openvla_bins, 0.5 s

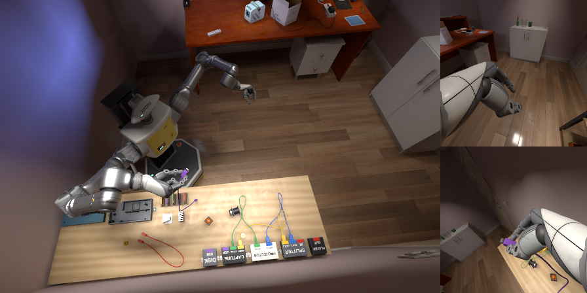R -144 110 773, 65 -30 70, 67 65 -35, 3, tips 16 37 134, 17 64 135, 7 49 68, -11 47 60. L 216 -314 1376, 40 75 52, -76 59 -27, 16, tips 15 -28 134, 16 -74 136, 7 -47 80, -11 -43 71. Base. Camera 1335, -3 -45 -89

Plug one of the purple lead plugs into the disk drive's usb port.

131 85 60 128 137 142 0 128 128 128 128 128 128 128 128 128 128 128 128 128 128 128 128 128 128 39 128 128 128 128 128 128 128 128 128 128 128 128 128 128 128
